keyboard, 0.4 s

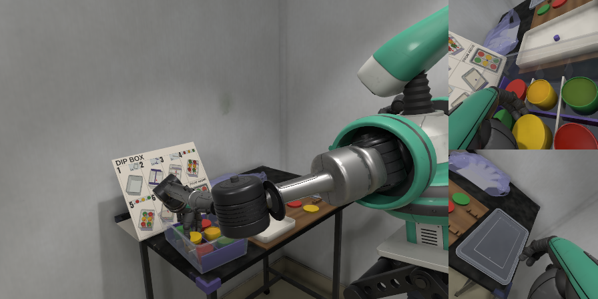R 560 343 1238, 0 100 1, -66 -1 75, 66, tips 15 6 125, 24 88 126, 6 87 126, -10 40 66, -22 39 60. L -126 492 892, 1 100 0, -25 0 -97, 57, tips 15 -7 124, 24 -79 125, 7 -79 125, -10 -42 56, -22 -42 51. Base. Camera 1341, -1 24 97, 100 5 0

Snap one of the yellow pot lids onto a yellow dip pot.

L> a1 r10 k1 z5 thumb 0 3 0 index 0 -4 0 middle 0 -4 0
